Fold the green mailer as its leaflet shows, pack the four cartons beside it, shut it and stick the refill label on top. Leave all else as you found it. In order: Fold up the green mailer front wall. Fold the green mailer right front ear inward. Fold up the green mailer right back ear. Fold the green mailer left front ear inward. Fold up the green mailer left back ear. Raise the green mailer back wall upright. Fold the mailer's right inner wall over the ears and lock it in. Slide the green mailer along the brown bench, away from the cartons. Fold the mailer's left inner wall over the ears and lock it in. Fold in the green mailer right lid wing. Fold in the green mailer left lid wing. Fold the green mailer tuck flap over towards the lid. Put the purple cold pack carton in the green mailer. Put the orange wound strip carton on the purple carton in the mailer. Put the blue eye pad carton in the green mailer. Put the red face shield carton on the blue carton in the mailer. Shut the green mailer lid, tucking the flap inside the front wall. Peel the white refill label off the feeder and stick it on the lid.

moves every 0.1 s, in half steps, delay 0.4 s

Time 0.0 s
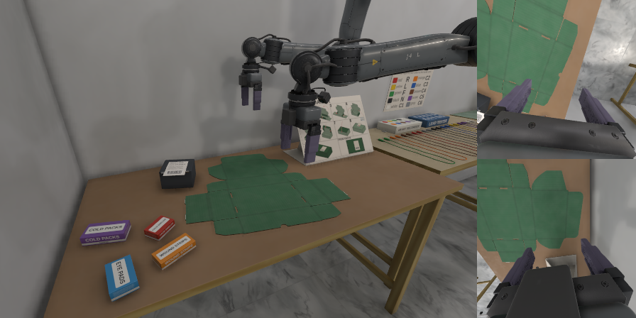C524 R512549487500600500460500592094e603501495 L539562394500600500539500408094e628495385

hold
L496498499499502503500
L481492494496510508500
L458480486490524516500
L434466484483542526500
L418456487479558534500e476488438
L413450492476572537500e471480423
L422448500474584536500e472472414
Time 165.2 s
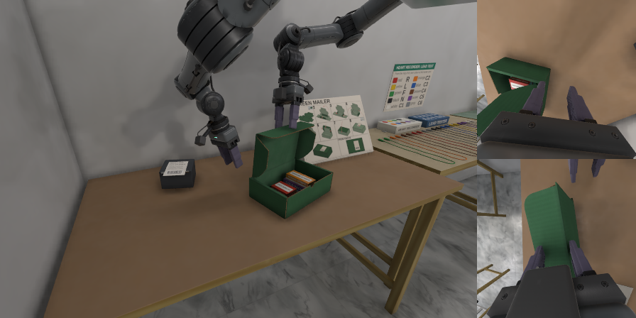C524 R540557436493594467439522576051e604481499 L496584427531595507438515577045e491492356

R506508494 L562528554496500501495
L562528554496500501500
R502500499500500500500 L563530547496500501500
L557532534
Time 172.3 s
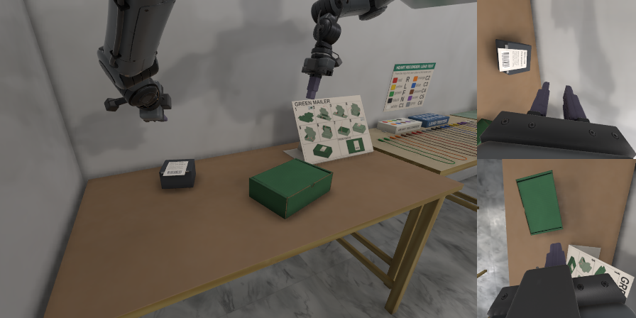C524 R565537461481597485439500579000e632456519 L442540426493547588496412547030e487472309

R500544500e502544499 L500544500e500542500
R500538500e500540500 L500540500e500540500
R500538500e500538500 L498538501e500540500
R500540500e500540500 L500540500e500540500
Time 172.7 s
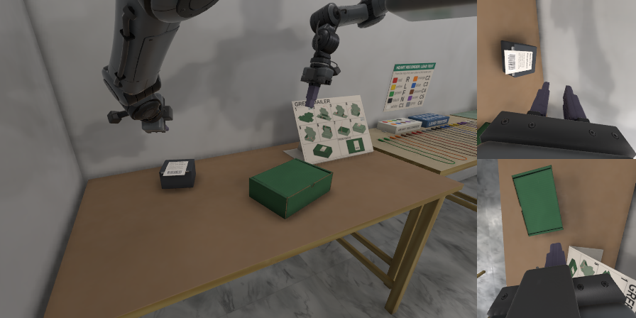C524 R565546461481597485439500579000e632464519 L442549426493547588496412547030e487480309

R500542500e500540500 L500540500e500540500
R500540500e500540500 L500540500e500540500
R500540500e500540500 L500540500e500540500
R502538499e500540500 L501538502e500540500
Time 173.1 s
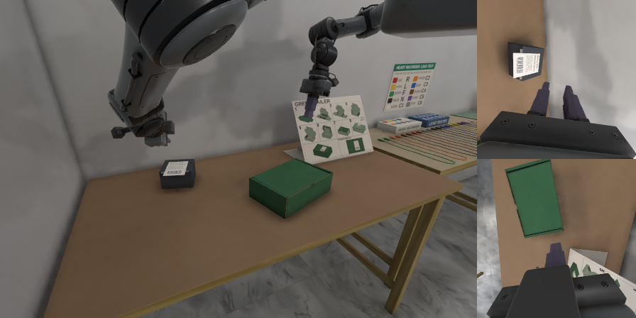C524 R564555461481597485439500579000e632473519 L442558426493547588496412547030e487489309

R502538499e500540500 L500538500e500540500
R500538500e500538500 L500538500e499538498
R498540501e500540500 L500540500e500540500
R500538500e500540500 L500538500e500540500
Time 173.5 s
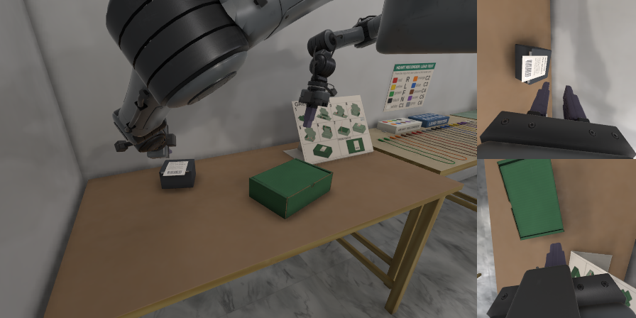C524 R564564461481597485439500579000e632482519 L442567426493547588496412547030e487499309

R500532500e501536502 L500532500e499536496
R500520500e499524503 L500522500e499526496
R500508500
hold
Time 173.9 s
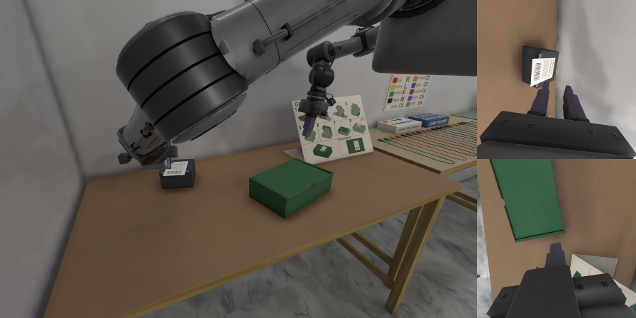C524 R565573461481597485439501579000e632491519 L442576426493547588496412547030e487507309

hold
hold
R500502500
L500506500506500500500
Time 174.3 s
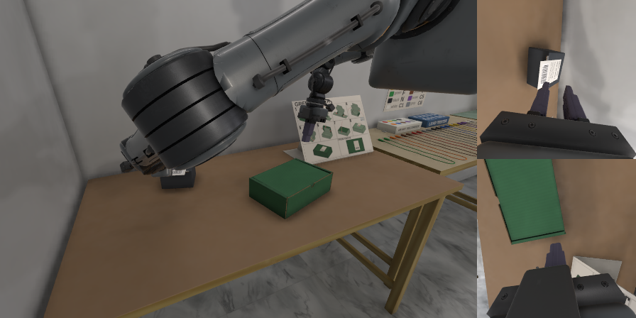C524 R565578461481597485439500579000e632496519 L442581426493547588496412547030e487513309

L499530503530500501500
L499556503554500504500
L503564503558500504500
L502558508554500506500
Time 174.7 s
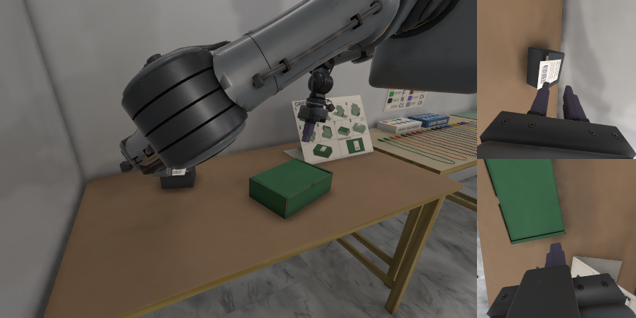C524 R565578461481597485439500579000e632496519 L442581426493547588496412546030e487513309

L500542521537500505500
L502524537515500501500
L495508544
L493502538
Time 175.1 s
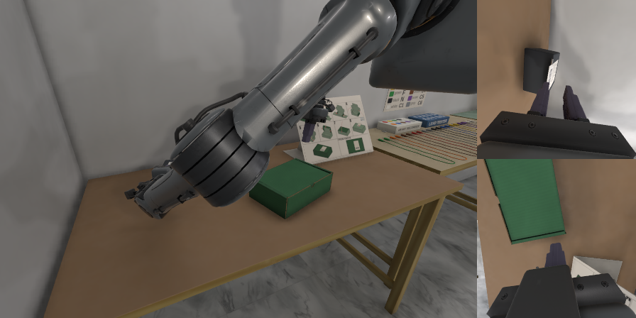C524 R565578461481597485439501579000e632496519 L441592427493512599499401512030e493529316

L497502524
L501502510
hold
hold
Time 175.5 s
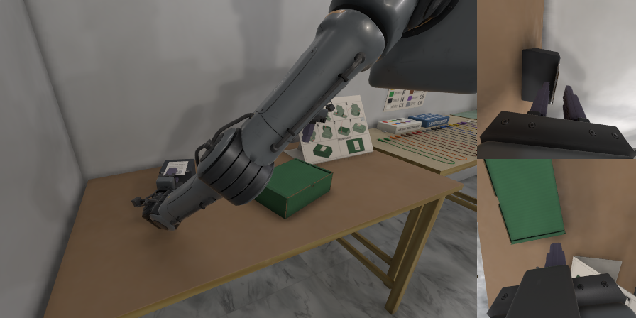C524 R565578461481597485439500579000e632496519 L441596434493500600500400500030e498540331

L500500500500500500471
hold
L500500500
hold
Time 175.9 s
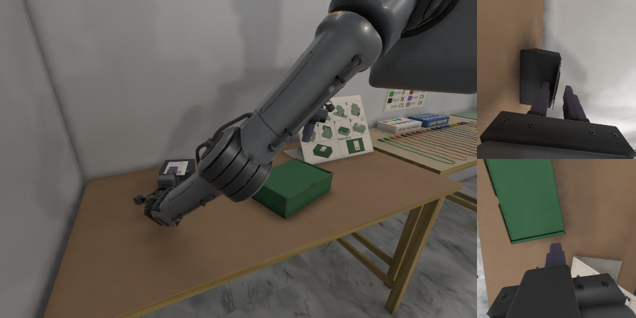C524 R565578461481597485439500579000e632496519 L441596436493500600500400500030e498540334

hold
hold
hold
L499490498
L501478496
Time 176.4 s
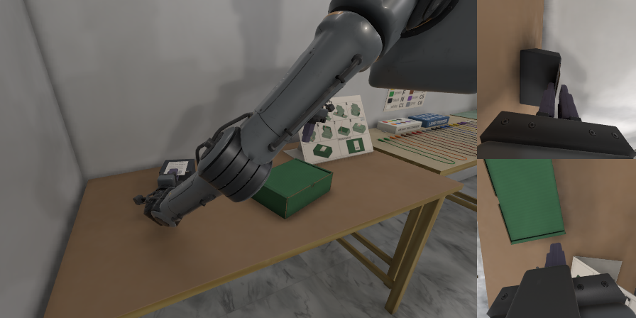C524 R565578461481597485439500579000e632496519 L441596436493500600500400500006e498540334

L501470489
L501464483
L500458481
L501454479
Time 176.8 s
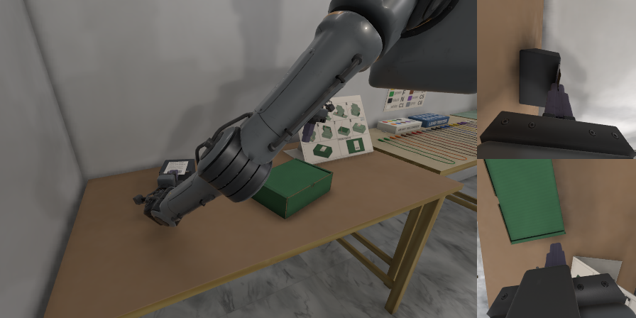C524 R565578461481597485439500579000e632496519 L441595436493500600500400500000e497540333

L502450474
L502448468
L503462476
hold
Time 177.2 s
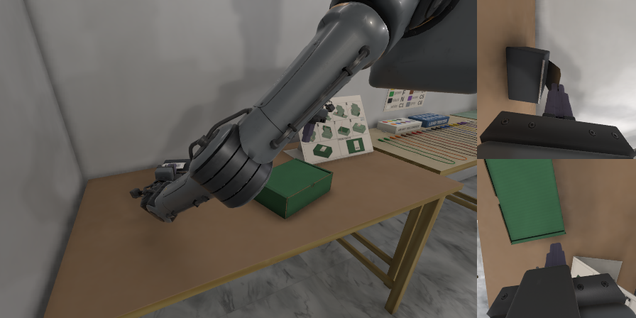C524 R565578461481597485439501579000e632496519 L441588433493501600500400501000e496536324

hold
hold
L499500498
hold
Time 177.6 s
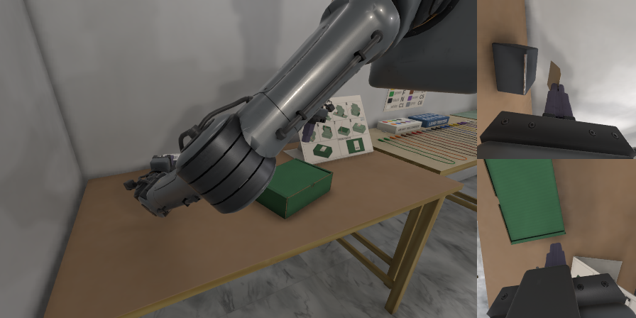C524 R565578461481597485439501579000e632496519 L441578427493501600500400501000e495530314

L499500498
L499500498
L499500496
hold
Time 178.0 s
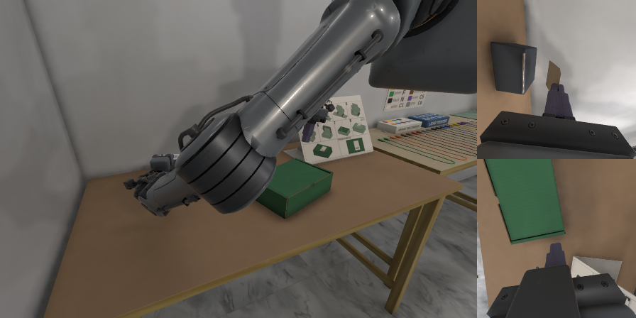C524 R565578461481597485439501579000e632496519 L442577428493500600500400500000e495530314

hold
hold
B498500500
B491499500
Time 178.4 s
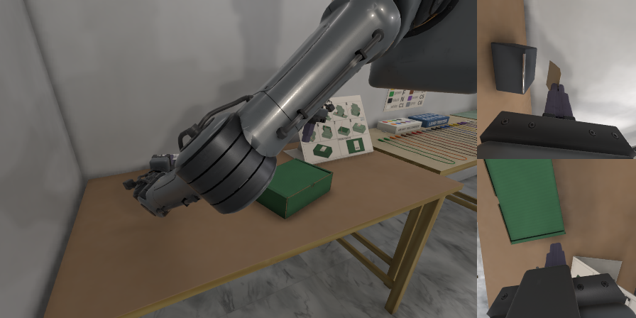C524 R565578461481597485439500579000e632496519 L442577427493500600500400500000e495529314

L502502499 B479496501
B466494501
B455492501
B447491501
B442490502
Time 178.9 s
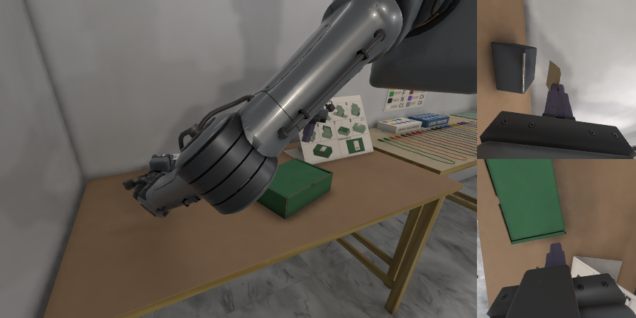C524 R565578461481597485439500579000e633496518 L442577426493500600500400500000e496529313

B440490502
B441490501
B446491501
B453492501
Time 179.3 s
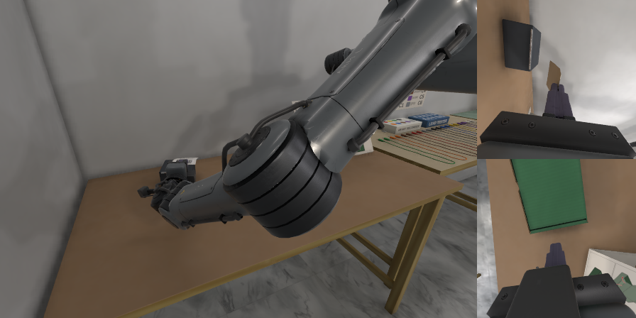C524 R581578450481597485439501579000e648496508 L458577415493500600500400500000e513530302

B463494501
B475496501
B489498501
hold
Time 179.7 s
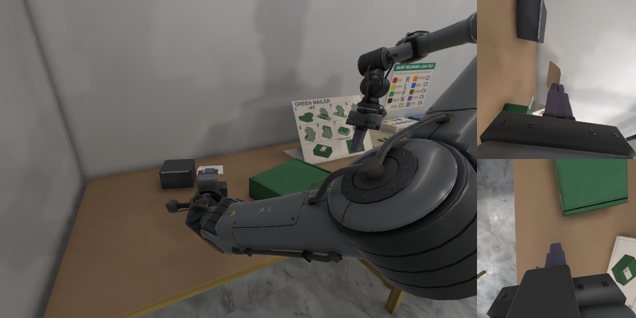C524 R603578435482597485438501579000e670496493 L481578400492500600500400500000e535530287

hold
hold
hold
hold
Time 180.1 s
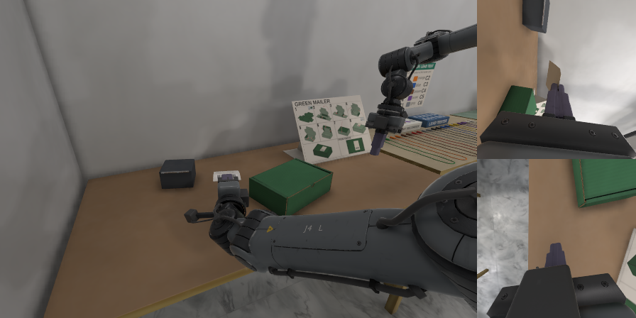C524 R614578428482597485438501578000e680496487 L491578392492501600500400501000e545530280

hold
L542502520500490500500
L584504540500478500500
L606506548500474500500
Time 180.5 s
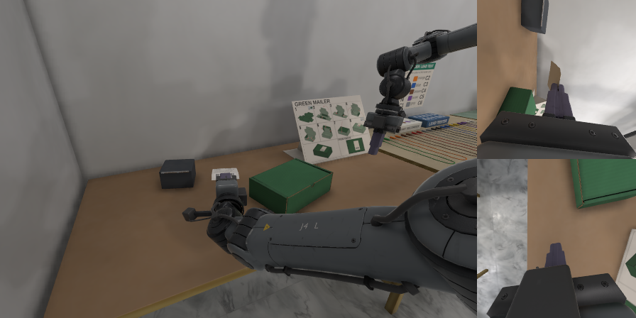C524 R613578429481597485438501578000e679496487 L490577393492500600500400500000e545530280

L600502548500474500500
L595502547500476500500
L597504546502476499500
L601504547502474499500
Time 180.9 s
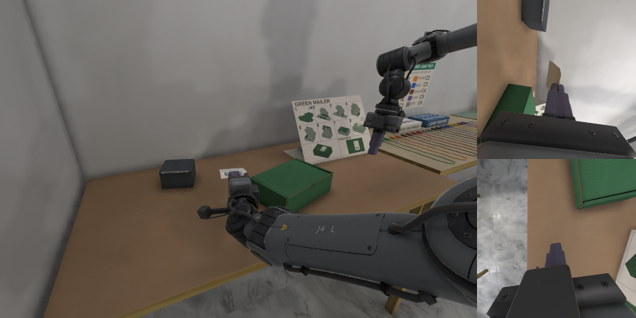C524 R612578429481597485438501578000e679496487 L499578397484501599500400501000e549532277

L601504547500476500500
L597504546500476500500
L594504545500476500500
L587502541500478500500
